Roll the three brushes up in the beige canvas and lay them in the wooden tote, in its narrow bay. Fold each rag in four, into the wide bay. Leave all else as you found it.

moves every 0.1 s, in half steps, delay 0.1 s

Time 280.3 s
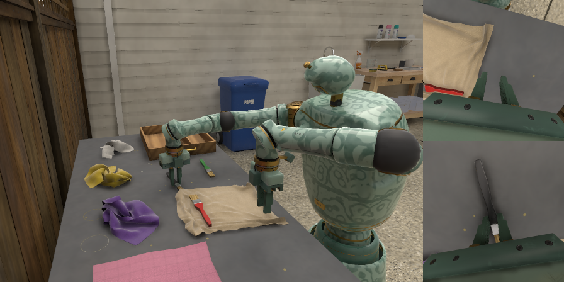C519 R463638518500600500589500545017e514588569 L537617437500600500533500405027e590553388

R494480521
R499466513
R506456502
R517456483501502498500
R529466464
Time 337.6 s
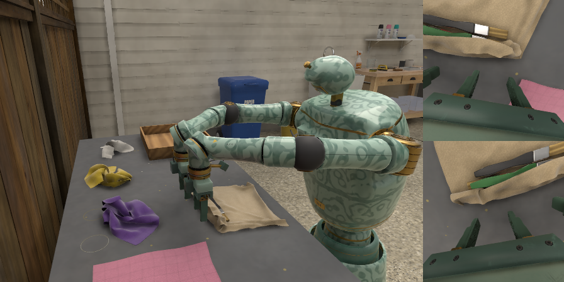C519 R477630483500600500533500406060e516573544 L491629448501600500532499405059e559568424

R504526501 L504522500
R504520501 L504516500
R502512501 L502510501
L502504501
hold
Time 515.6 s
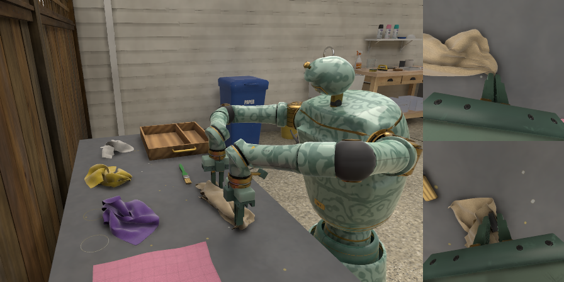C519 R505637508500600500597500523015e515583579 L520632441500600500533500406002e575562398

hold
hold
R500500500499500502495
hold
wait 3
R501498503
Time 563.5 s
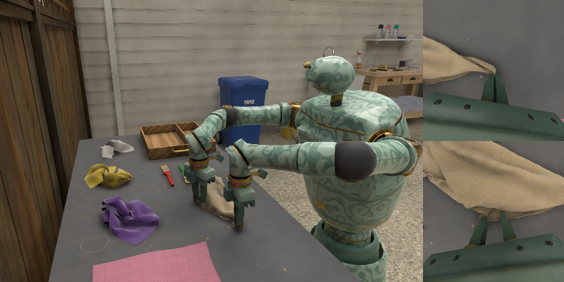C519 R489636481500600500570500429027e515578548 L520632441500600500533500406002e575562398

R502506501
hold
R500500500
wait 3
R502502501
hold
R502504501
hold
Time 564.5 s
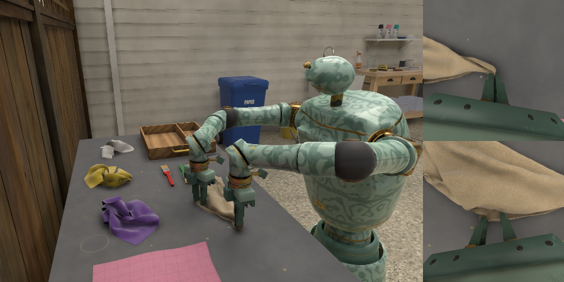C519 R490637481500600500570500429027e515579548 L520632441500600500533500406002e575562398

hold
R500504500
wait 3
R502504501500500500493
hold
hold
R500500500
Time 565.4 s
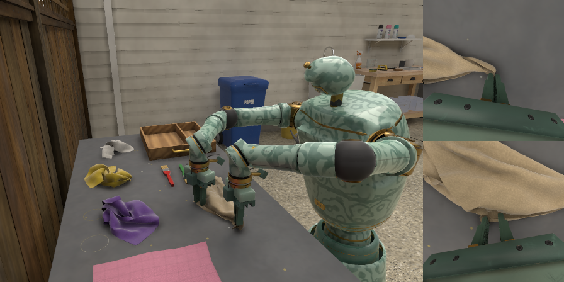C519 R489638481500600500570500429020e515579548 L520632441500600500533500406002e575562398

R502502501500500500497
R502504501
R500504500500500500495
R500506500
R502506501500500500495
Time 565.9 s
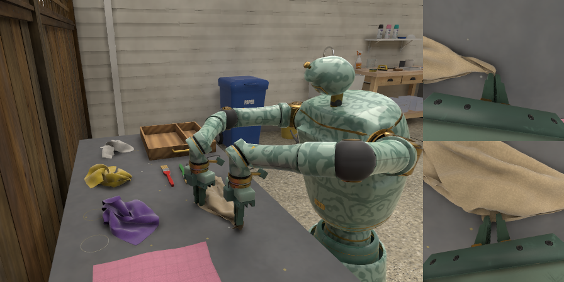C519 R489638481500600500570500429013e515579548 L520632441500600500533500406002e575562398

hold
R502504501500500500497
hold
hold
hold
hold
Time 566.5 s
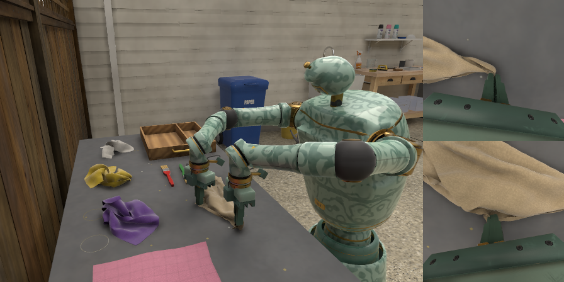C519 R489638481499600500570501429000e515579548 L520632441500600500533500406002e575562398

hold
R502506501
hold
R502504501
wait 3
R502506501
hold
R502504501
hold
hold
R502506501
hold
R502504501
hold
hold
R502506501
hold
R502504501
hold
hold
R502506501
hold
hold
R502504501
hold
hold
R502506501
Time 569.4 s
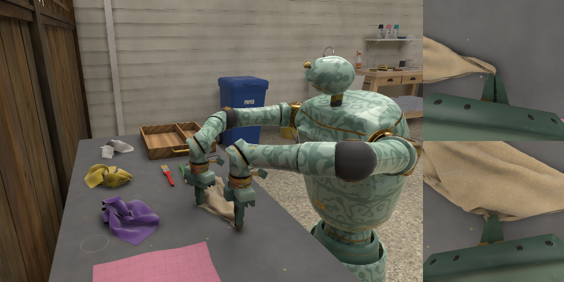C519 R489638481499600500570500429000e515579548 L520632441500600500533500406002e575562398

hold
R502504501
hold
hold
R502506501
hold
hold
R502504501
hold
hold
R502506501
hold
hold
R502504501
hold
hold
R502506501
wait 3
R502500501
R502498501
R502492501
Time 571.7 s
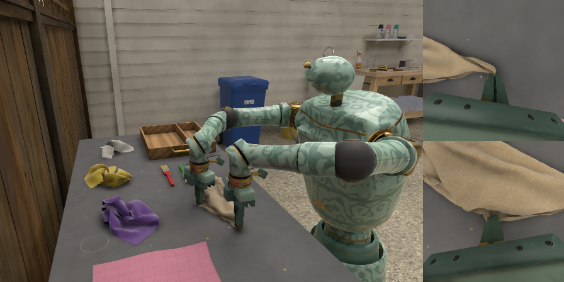C519 R489638481499600500570500429000e515579548 L520632441500600500533500406002e575562398

R502482501498502499510
R502474501
R502472501501500498515
R503476499
R503480499500500500507
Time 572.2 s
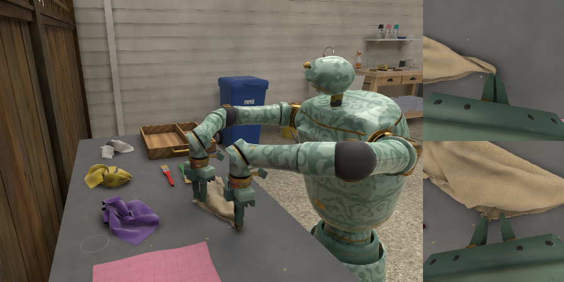C519 R490633481500600500570500428025e515577549 L520632441500600500533500406002e575562398

R502484501
R499488502
hold
hold
hold
R501500503500500500503
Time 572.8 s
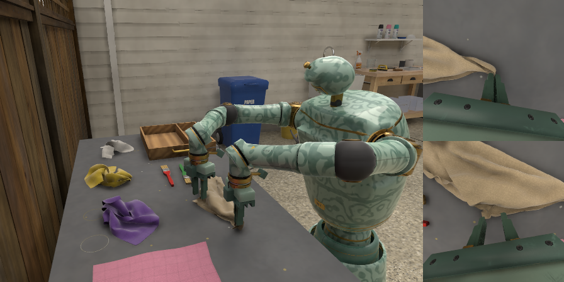C519 R489631481500600500570499428032e515575549 L520632441500600500533500406002e575562398

R499504504500500500507
R496508505
R493512508502500501503
R493516508
R495518507
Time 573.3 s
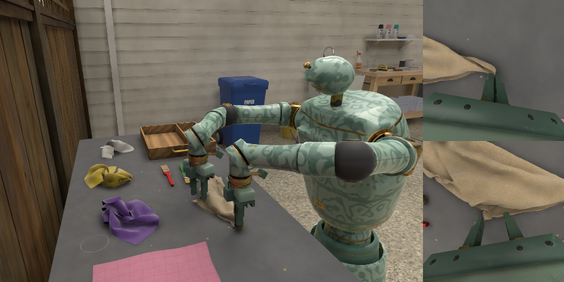C519 R488632482500600500570500428042e515576549 L520632441500600500533500406002e575562398

R499520504
R501518503
R502512501
R502506501
R500502500
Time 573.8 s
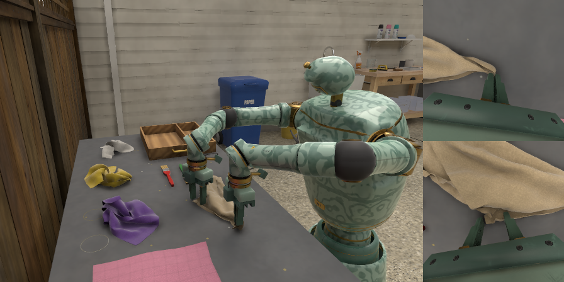C519 R488637482500600500570500428042e515579549 L520632441500600500533500406002e575562398

hold
hold
hold
R502500501
R502504501
R502506501
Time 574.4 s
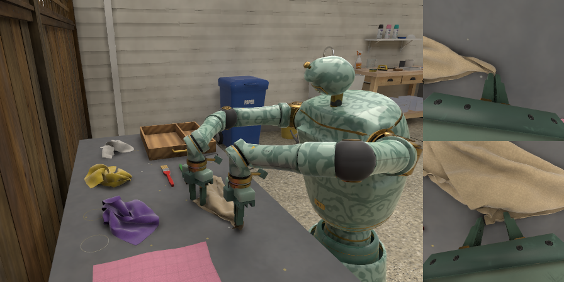C519 R488638482500600500570500428042e515579549 L520632441500600500533500406002e575562398

R502504501
R502504501
R500506500
hold
hold
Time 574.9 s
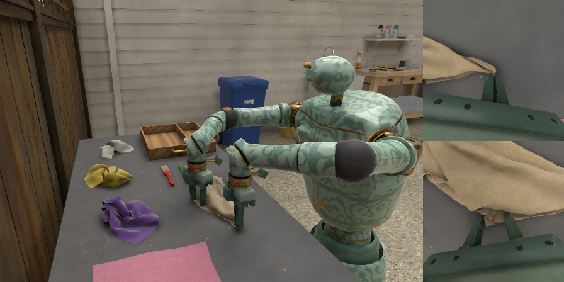C519 R488639482500600500570500428042e515580549 L520632441500600500533500406002e575562398

hold
R502504501
R502504501500500500495
hold
R499504502
hold
R499504502502500501493
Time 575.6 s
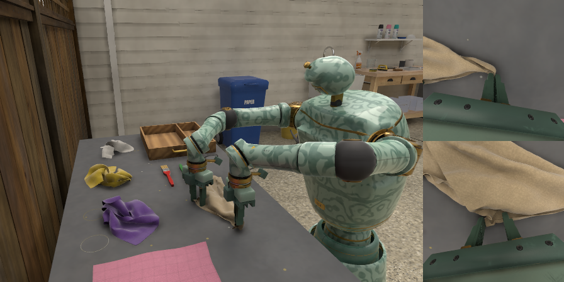C519 R488639482501600499570499428037e515580550 L520632441500600500533500406002e575562398

hold
hold
hold
R499506502502500501497
hold
hold
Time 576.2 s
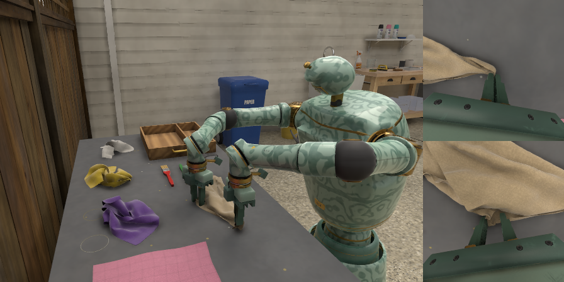C519 R488639482501600500570499428027e515580549 L520632441500600500533500406002e575562398

R499504502
R499504502502500501494
hold
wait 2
R499506504502500501496
hold
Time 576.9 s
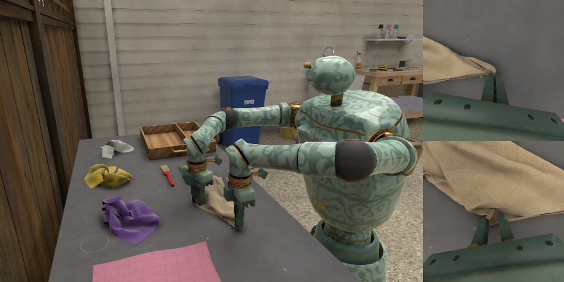C519 R488639482501600500570499428022e515580549 L520632441500600500533500406002e575562398

R501504503
hold
R499506502500500500494
hold
hold
R499504504
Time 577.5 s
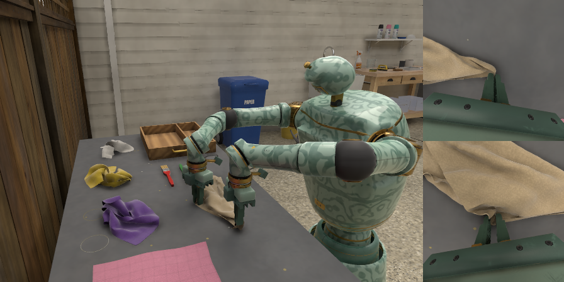C519 R488639482501600499570499428012e515580549 L520632441500600500533500406002e575562398

R499504504502500501496
hold
hold
hold
R501506503502500501497
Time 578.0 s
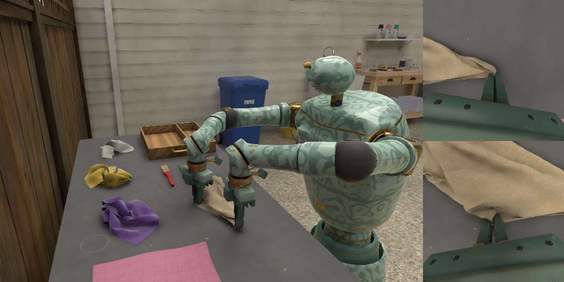C519 R488639482500600500570499428008e515580550 L520632441500600500533500406002e575562398

hold
hold
R501504503
R501504503500500500497
hold
hold
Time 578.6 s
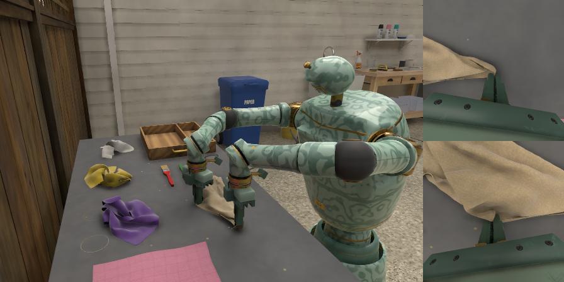C519 R488639482500600500570500428003e515580550 L520632441500600500533500406002e575562398

R502506501502500501504
hold
hold
R501506503501500498500
hold
hold
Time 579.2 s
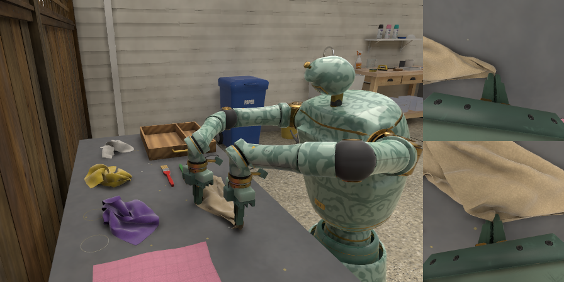C519 R488639482500600500570500428003e515580550 L520632441500600500533500406002e575562398

R501498503 L500494500
R503490503502502501500 L500488500
R505472504500506500500 L500476500
R509456504500510500500 L502466501
R511444504500512500500 L501460503
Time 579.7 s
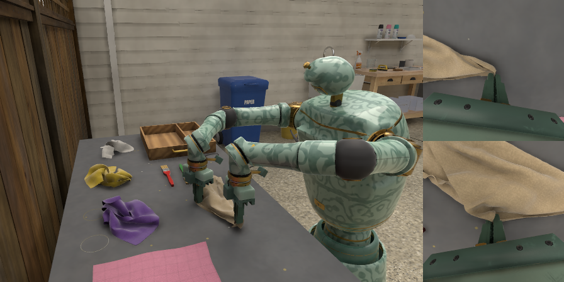C519 R488636483500600500568500427003e514578550 L520630441500600500533500406002e576560398

R511438506501512498500 L501456503
R511434506501512498500 L501452503
R512434507500514500500 L501450503499500502500
R517436506499514504500 L503450503499500504500
R520438510497514507500 L505450504497500507500
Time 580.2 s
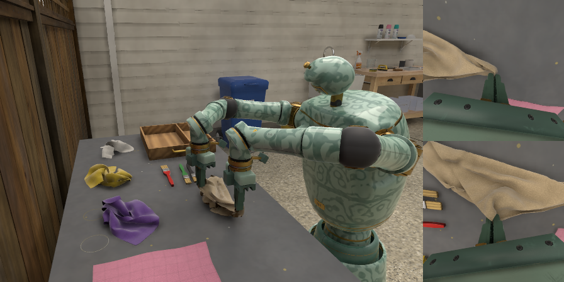C519 R491621484500600500560500420003e515568553 L520618442500600500533500406002e577554399

R524440511493512512500 L509448505495500513500
R527442512492512514500 L511448504494500517500
R530444516492512516500 L512446507496500518500
R530446516491512518500 L511446506495500519500
R530446516491512518500 L511446506493500519500
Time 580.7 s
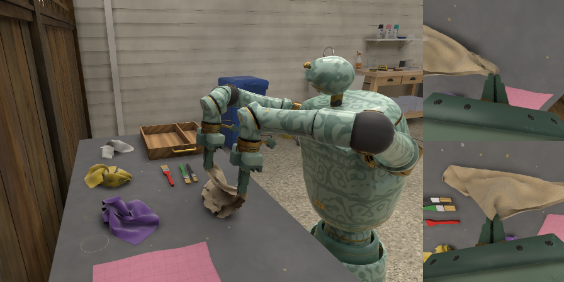C519 R497606487488599495550501413003e517557561 L522605443488599496533500406002e583546398

R530444516491512518500 L512446507493500519500
R532444516491512518500 L513446505493500519500
R532444516491512518500 L515444506492500521500
R531444514492512516500 L514444508492500521500
R530444516492512516500 L514444508495500519500
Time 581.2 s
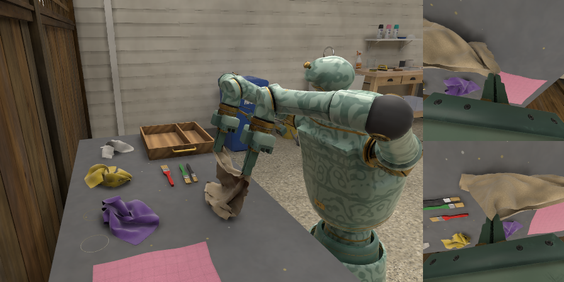C519 R505590492469594488539501408003e523543572 L525589445468594488533500406002e592536398

R530446516494510517500 L518446509496500518500
R530444516494506517500 L522444510494500517500
R531444514494502515500 L527444512494500517500e523482500
R531442514494502515500 L529444513494500515500e520488497
R531442514496502516500 L529444513494500515500e513492499
